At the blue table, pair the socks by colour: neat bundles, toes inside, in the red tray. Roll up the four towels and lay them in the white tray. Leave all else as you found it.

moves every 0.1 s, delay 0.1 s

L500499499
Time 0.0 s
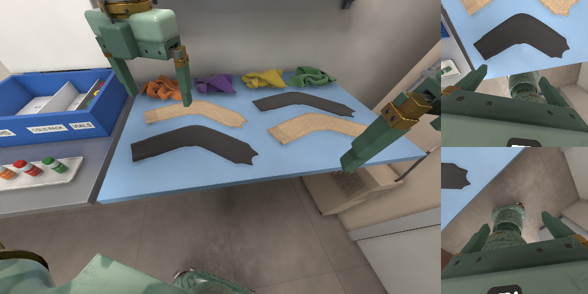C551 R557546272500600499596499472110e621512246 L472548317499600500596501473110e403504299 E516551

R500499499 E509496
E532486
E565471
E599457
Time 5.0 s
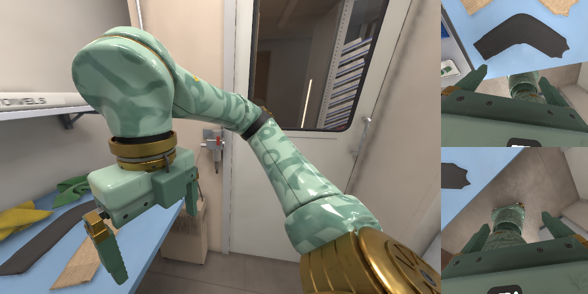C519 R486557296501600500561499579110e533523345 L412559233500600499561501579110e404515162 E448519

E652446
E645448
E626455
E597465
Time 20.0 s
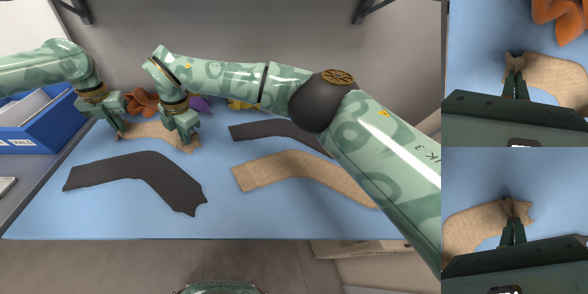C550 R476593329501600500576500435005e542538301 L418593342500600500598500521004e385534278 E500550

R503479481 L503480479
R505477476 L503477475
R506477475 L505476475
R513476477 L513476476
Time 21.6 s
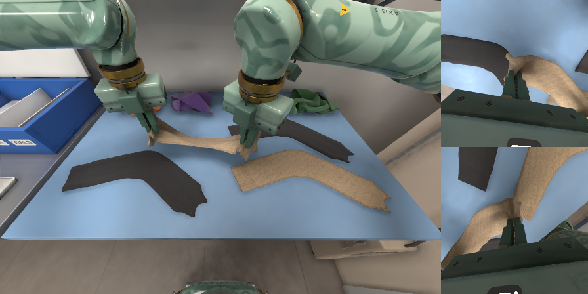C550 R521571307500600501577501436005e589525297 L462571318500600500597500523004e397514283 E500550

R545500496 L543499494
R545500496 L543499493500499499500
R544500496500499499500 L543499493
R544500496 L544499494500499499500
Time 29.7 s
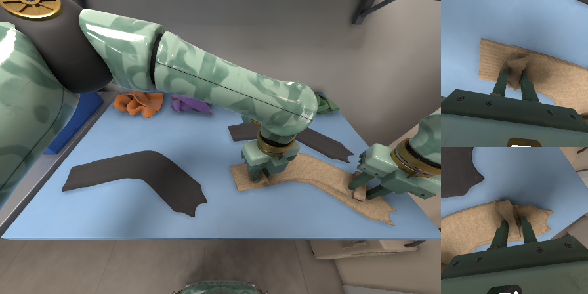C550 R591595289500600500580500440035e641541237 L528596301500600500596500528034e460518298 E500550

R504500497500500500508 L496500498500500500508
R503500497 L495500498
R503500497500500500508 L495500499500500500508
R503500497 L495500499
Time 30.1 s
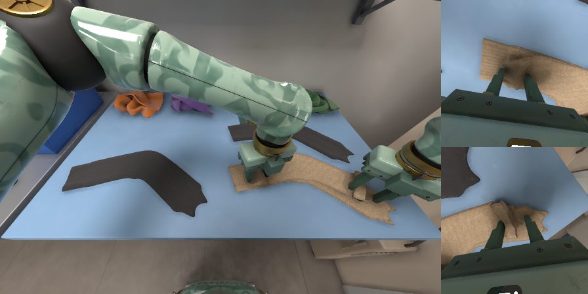C550 R592596288500600500580500440043e641542234 L527596301501600500596499528042e458518298 E500550

R503500497 L496501499
R502500498
L499500499
hold
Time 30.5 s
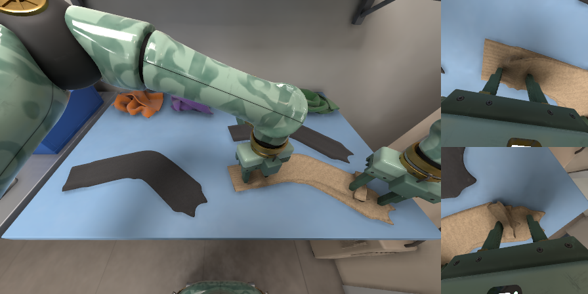C550 R594596287500600500580500440051e641542232 L526596300501600500596499528050e457518298 E500550

hold
R500491499 L499492499
R500483499 L500483499
R500478499 L500479499
R500479502500500500497 L499480502500500501497
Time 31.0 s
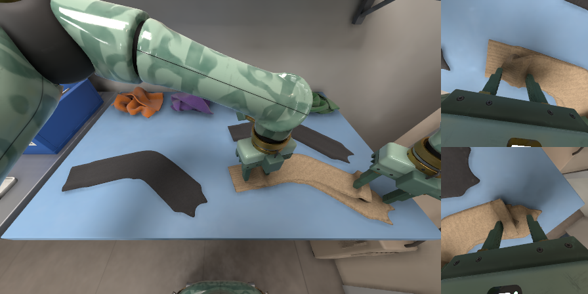C550 R594592287500600500580500440050e641541232 L525593300501600500596499528050e456515297 E500550

R500483514500501500500 L496483514500502501497
R500488527500503500500 L493486527500503500500
R500490534499504499500 L491489534500504500500
R501489535500504499497 L490489535500504500497
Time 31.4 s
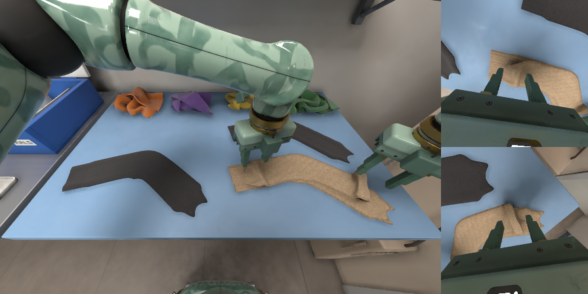C550 R594585293500600500578500438047e640540238 L524585306500600500597500526047e454513297 E500550

R502488533500503500500 L490488534500504500500
R501489531501503500500 L491489531500504500500
R500494520 L495493520
hold
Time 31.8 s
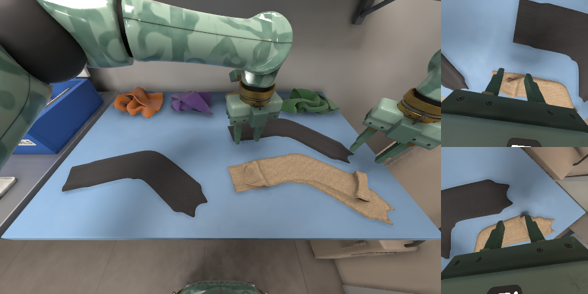C550 R594580308500600499575499434044e637537250 L519581322500600499598500519044e452515298 E500550

L500499499
hold
R500500501500500500496 L499501502501500500496
R501507507 L498507511
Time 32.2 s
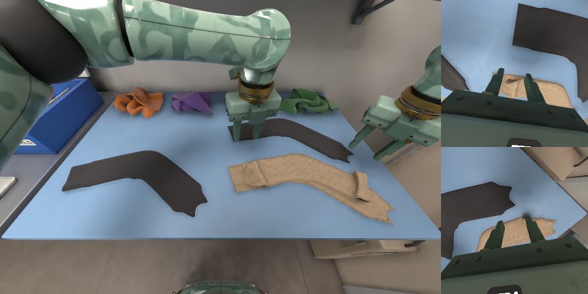C550 R595580309501600500575500434043e637537252 L519580322500600500598500519044e452516298 E500550

R501515514500500500496 L496514520500500500496
R501519519 L496518525500500500500
R501519520501501500496e495501512 L496519527501500500496
R502519519 L496520532
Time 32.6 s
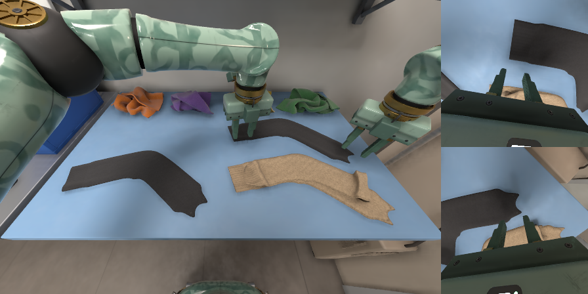C550 R595586314500600499575499434036e635538255 L518586329500600500598500519036e453521300 E500550

R502519518 L497520534
R501514511 L499513523
L500504508
hold
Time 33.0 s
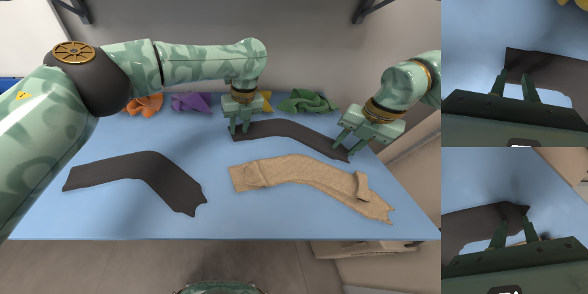C550 R596594321500600500574500433032e633539260 L517594341499600500598501519032e458530301 E500550

R500498499
R500500500 L500501500
R500504500500499501500 L500505500500499499500
R499507500 L501508499
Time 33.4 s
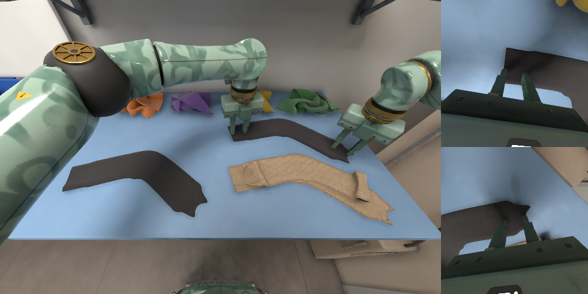C550 R596594321500600500574500433032e633539260 L517594342500600501598500519032e458530301 E500550

L501506499
hold
R500499499
hold
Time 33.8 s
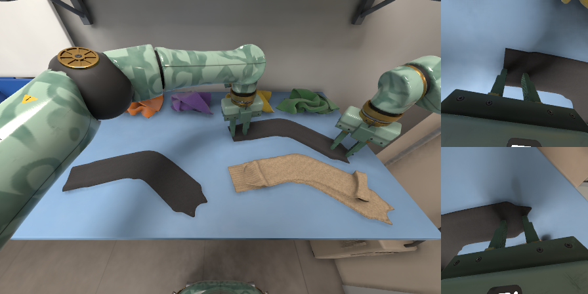C550 R595596322499600500575501434032e633540260 L517596342500600500598500520032e458531301 E500550

R500500499
R500501499 L500501500
R500502499 L500502500
R500502500 L500502500
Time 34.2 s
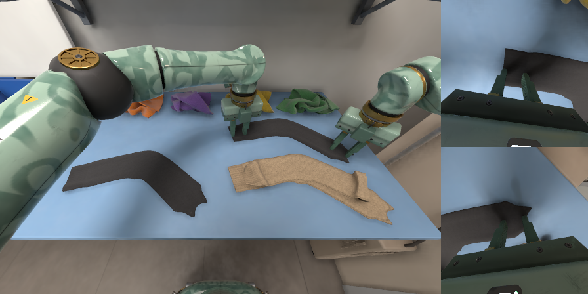C550 R595596321499600500575501434032e633540260 L517597342500600500598500520032e458532301 E500550

R500502500 L500502499
R500502499 L500503499
R500503499
hold
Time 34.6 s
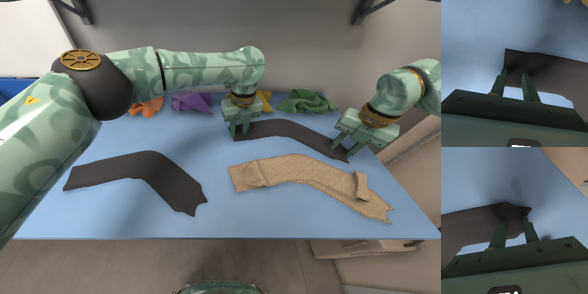C550 R596597322499600501575501434032e634540260 L517597342500600501598500520032e458532302 E500550

R500502500499500500500
hold
R500502500500500500495 L500503500500500500495
R499502500 L501502500
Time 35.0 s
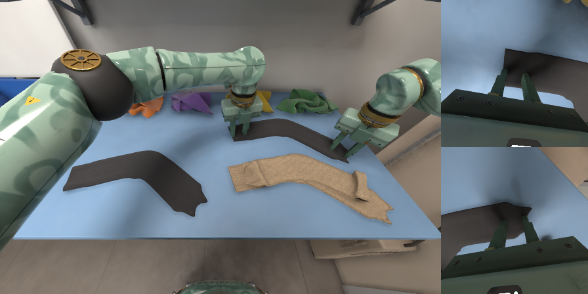C550 R596597322499600500575500434030e633540260 L517597342500600501598500520030e458532302 E500550

R498502501500500500494 L502502500500500500494
R498503502 L503502500
R498502502499500500495 L503503500500500499495
R498502502 L504503500
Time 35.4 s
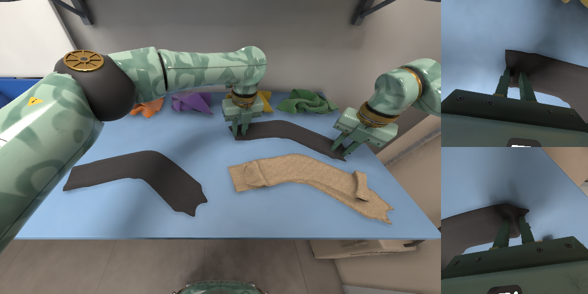C550 R595597322499600500575501434022e633540261 L518597342500600501598500520021e459532301 E500550

R498503502500500500494 L504502500500500500494
R498502502 L504503500
R498502501500500500497 L503503500500500500497
R497502502 L503502501
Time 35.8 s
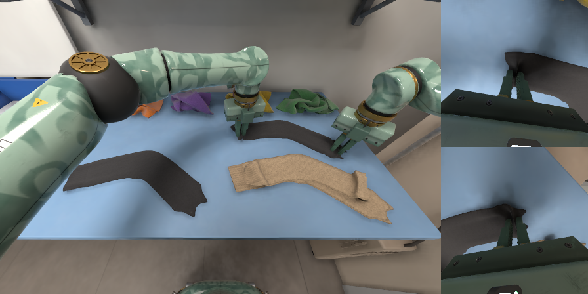C550 R594597323499600500575501433006e633540262 L519597343500600501598500520006e460533301 E500550

R498503502500500500495 L504503501500500499495
R498503502 L504503500
R498502502 L503503500
L503503500
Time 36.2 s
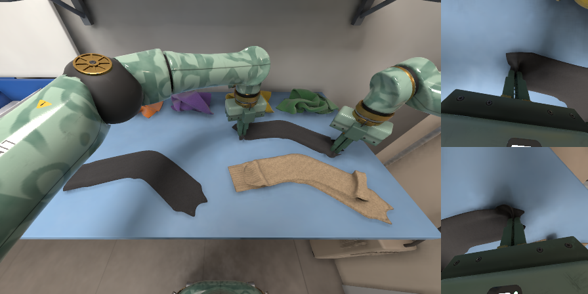C550 R593597324499600500575501433002e632540263 L520597343500600501598499520004e461533301 E500550

hold
R500503500
L501503499499500500500
hold
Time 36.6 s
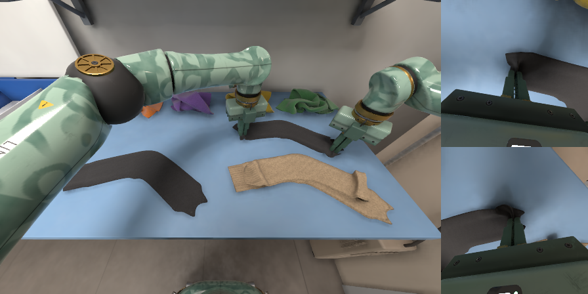C550 R593597324499600500575501433002e632540263 L520597343500600501598499520004e462533301 E500550

hold
L500503500
hold
R500502500 L500502499
R499497499 L501497499
R499492499 L501492498
